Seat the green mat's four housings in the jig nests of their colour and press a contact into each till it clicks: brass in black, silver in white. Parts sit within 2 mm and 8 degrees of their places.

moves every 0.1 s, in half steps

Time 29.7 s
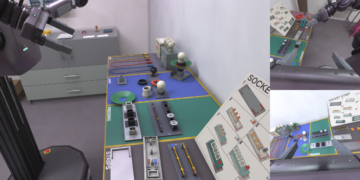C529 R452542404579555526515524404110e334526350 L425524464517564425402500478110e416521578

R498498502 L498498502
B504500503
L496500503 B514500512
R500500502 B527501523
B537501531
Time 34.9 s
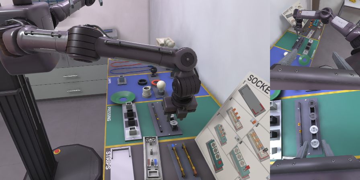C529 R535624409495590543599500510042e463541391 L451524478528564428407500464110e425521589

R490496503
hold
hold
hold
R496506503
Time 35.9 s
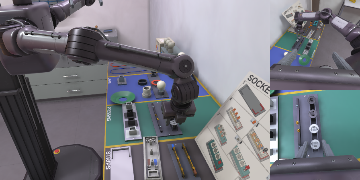C529 R534630409495590543599500510042e463543390 L451524478528564428407500464110e425521589

R496504503500500498500
hold
R496498501
R496496501500500500484
hold
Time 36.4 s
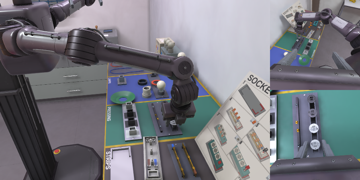C529 R534630409496590543599500510042e463543390 L451524478528564428407500464110e425521589

hold
hold
hold
hold
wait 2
R496488501
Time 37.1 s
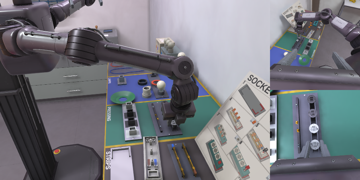C529 R534630409496590543599500510029e463543390 L451524478528564428407500464110e425521589

R496478501
R494462501500504500500
R490456502500510500500
R480466499500526500500
R469480497500544500500
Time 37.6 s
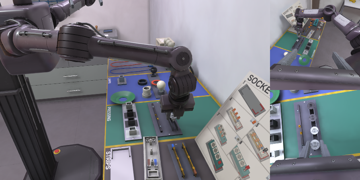C529 R533623409498590543600500504029e458539381 L451524478528564428407500464110e425521589

R460488492500556500500
R450494490500562500500
R438498489500564500500
R425496489500564500500
R417496486502564500500
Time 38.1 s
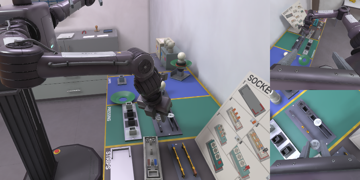C529 R518621405524591535583500444029e432543356 L451524478528564428407500464110e425521589

R415500487502564500500
R421504488500564500500
R433504488500564500500
R446506490500564500500
R459508494500560500500
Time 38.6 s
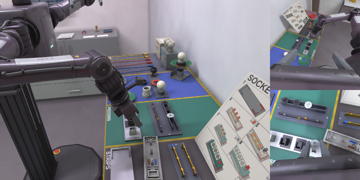C529 R498622401541590514535499406029e411544349 L451524478528564428407500464110e425521589

R473506496500544502500
R483502497500528502500
R490500500500514500500
hold
hold
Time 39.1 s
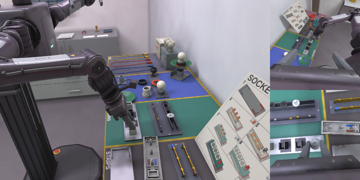C529 R494623400543590504511500401029e410544349 L451524478528564428407500464110e425521589

R498498502500500500500
hold
hold
R498500500
R498502500
R498504502
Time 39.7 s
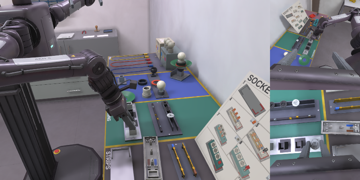C529 R494623400543590504511500401029e410544349 L451524478528564428407500464110e425521589

hold
R498502502500502500500
R498504500
R498506500500500500500
R498506502
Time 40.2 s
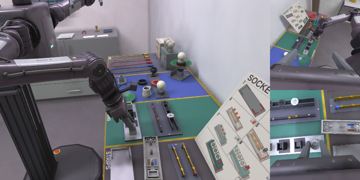C529 R495625400543590504510500401029e411544349 L451524478528564428407500464110e425521589

R498510502
R498516500
R498514500
R498510502
R498504502
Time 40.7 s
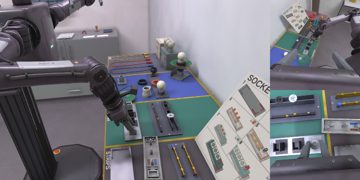C529 R495629400543590504510500401029e412544349 L451524478528564428407500464110e425521589

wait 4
R500498500
hold
hold
hold
R498496502500500500511
